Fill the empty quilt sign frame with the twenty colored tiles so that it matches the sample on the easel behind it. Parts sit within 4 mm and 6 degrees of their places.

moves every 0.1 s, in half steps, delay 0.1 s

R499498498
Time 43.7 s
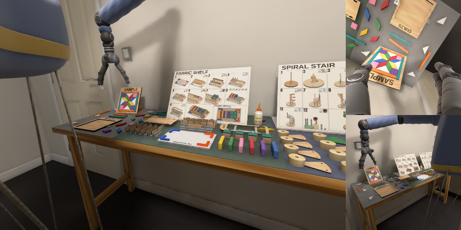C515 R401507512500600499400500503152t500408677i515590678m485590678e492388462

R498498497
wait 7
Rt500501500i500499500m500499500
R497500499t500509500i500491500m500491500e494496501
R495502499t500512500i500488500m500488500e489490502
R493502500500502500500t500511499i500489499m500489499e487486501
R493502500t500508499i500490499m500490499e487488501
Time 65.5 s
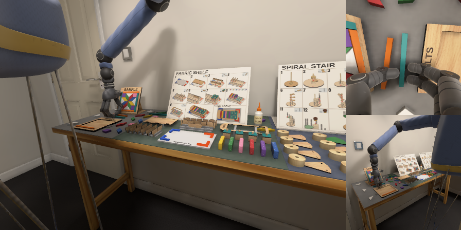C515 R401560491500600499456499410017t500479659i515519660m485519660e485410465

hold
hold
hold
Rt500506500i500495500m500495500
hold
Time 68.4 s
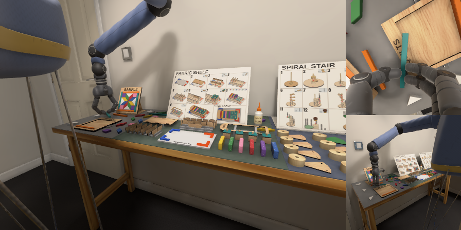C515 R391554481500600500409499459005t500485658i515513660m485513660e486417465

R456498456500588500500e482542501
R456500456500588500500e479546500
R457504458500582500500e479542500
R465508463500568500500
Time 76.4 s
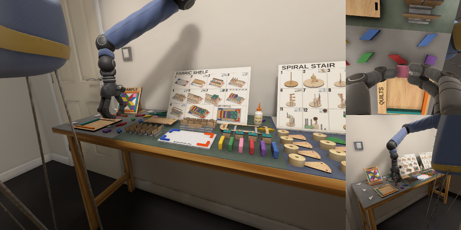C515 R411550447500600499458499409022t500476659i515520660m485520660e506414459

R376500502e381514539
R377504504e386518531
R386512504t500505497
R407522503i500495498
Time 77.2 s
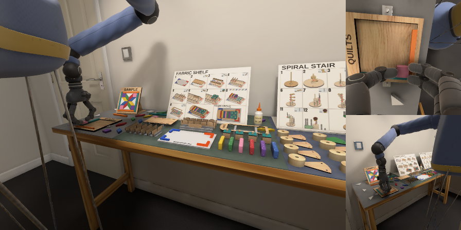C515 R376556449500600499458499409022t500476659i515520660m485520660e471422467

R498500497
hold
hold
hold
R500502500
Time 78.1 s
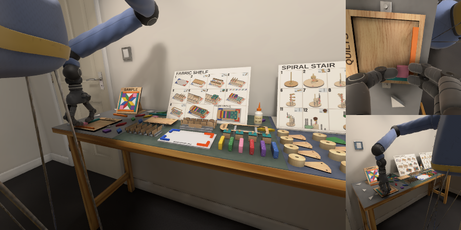C515 R376559449500600500457500410022t500476659i515520660m485520660e470424467

R494500497
R496500498
hold
hold
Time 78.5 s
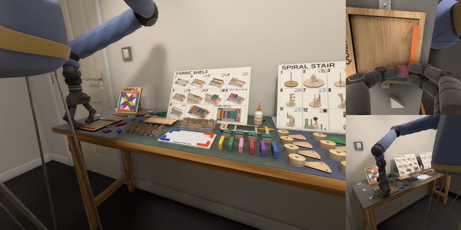C515 R375559449500600500457500410022t500476659i515520660m485520660e470424467

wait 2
Rt500503499i500498499m500498499
R498498497t500499500i500499500m500499500
R498496497t500498500i500502500m500502500
R499492498500498500500t500497500i500503500m500503500
R511480498500492500500t500499500i500504500
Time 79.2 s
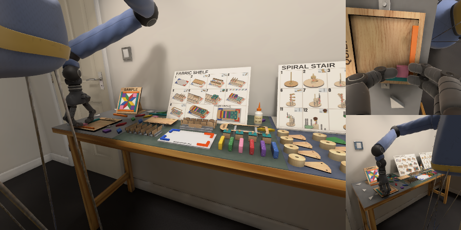C515 R375558449500600500457500410025t500474659i515521660m485521660e470424467

R529470497500484500500i500502500m500502500e530466499
R561468497500468500500t500501500
R590472496500452500500
R609484497499442498500t500501500
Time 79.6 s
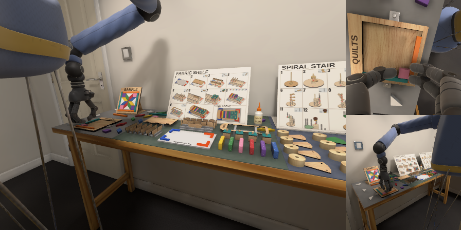C515 R388553448500600500478500402026t500474659i515523660m485523660e482416466

R616492497499436498500e606464475
R618502496499434498500
R615508498500436500500
R602520496499444498500
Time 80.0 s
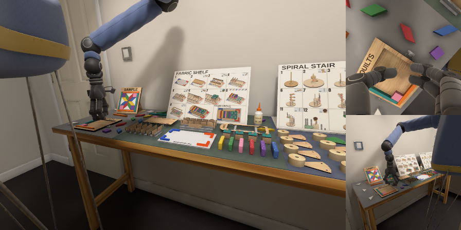C515 R410553448500600500520500402026t500475659i515523660m485523660e504410459

R583530496499454498500e569500471
R551534496499470498500e541512483
R525528499500486500500e534530483
R506520499e529540486
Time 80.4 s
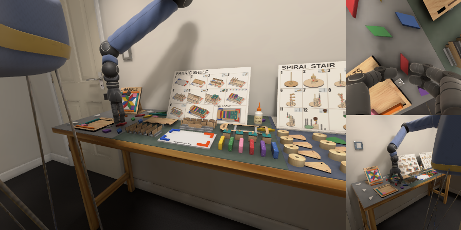C515 R425559448500600500547499412026t500475659i515523660m485523660e515413455

R500506500e519530489
Re512524493
R497496499502500499500
hold
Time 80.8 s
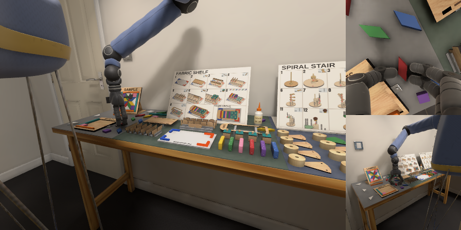C515 R426561448500600500548500412026t500475659i515523660m485523660e517417453

hold
hold
R497498499500498500500t500505500i500495500m500495500
R497496499500496500500
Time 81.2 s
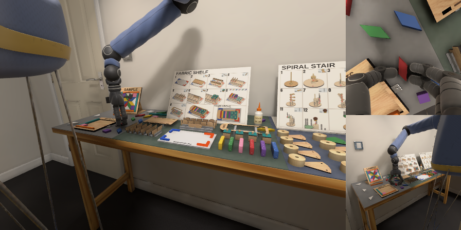C515 R426561448500600500548500412025t500475659i515523660m485523660e516417454

R497496499500496500500t500505500i500495500m500495500
Rt500503500i500495500m500495500
Rt500503500i500495500m500495500
Rt500498500i500498500m500495500
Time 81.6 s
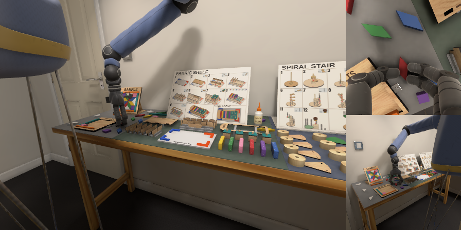C515 R425561448500600500550500413014t500480659i515517661m485517660e516417454

Rt500500499i500499499m500499499
Rt500503497i500498498m500499498
hold
Rt500504498i500497499m500498499
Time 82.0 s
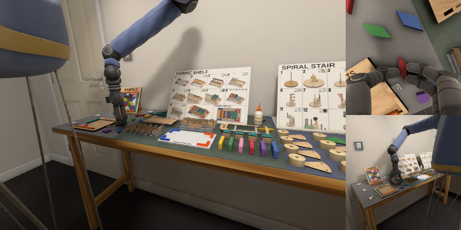C515 R425561448500600500550500413013t500480658i515516660m485516660e516417454

Rt500504499m500497499
R496496498i500496499m500496499
R495490499t500505498
R492480498
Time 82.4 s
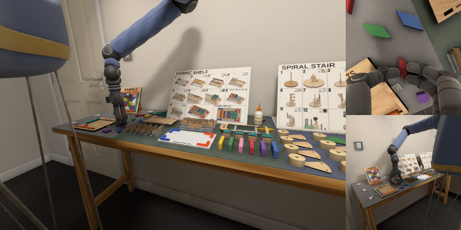C515 R425561448500600500550500413013t500480659i515516660m485516660e516416454

R476472498500502500500
R448464498500506500500
R418466499499510498500
R394476501499512498500e405500539
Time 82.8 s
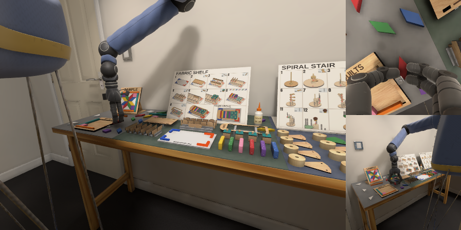C515 R415554448500600500546500411013t500480659i515516661m485516660e508414458

R381490502502514499500e391508540
R378498501502514499500e388518535
R391506499500512500500e401526525
R413516497500510500500e419528517
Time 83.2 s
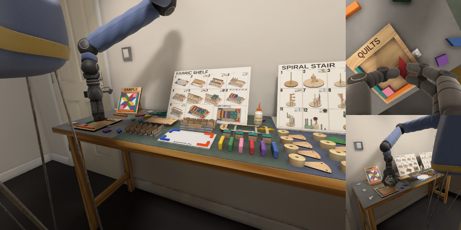C515 R391554449501600499537499407013t500480659i515516661m485516660e484417465

R442514499501508502500e449520509
R471510498e480518502
R490504499e500506500
Re502504499
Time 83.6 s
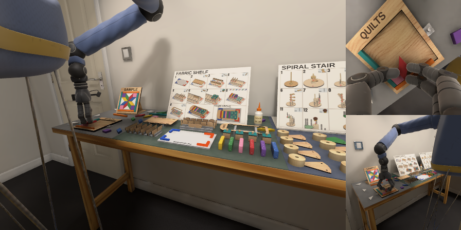C515 R383557449501600499534499406013t500480659i515516661m485516660e476420467

hold
hold
hold
hold
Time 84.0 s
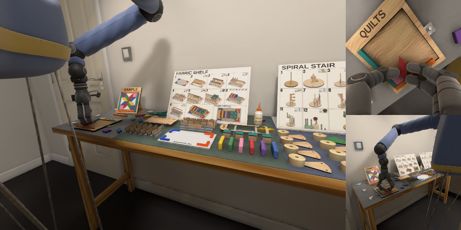C515 R383557449500600500534500406013t500480659i515516661m485516660e476420467

R499502498
R497506499500502500500
R495508499
R494506497
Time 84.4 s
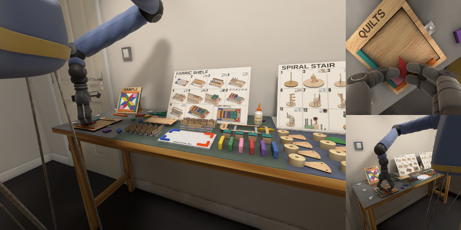C515 R382558449500600499533499406013t500480659i515516661m485516660e476421467

R496504498
hold
hold
hold
hold
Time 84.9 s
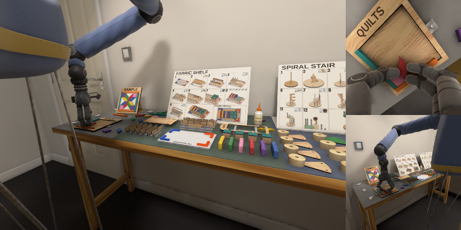C515 R382559449500600500533500406013t500480659i515516661m485516660e476422467

Rt500503499i500498499m500498499
R496496498t500501500i500499500m500499500
R496494498t500498500i500502500m500502500
R501492497500498500500t500497500i500503500m500503500
R510482494500486500500t500495500i500507500m500506500
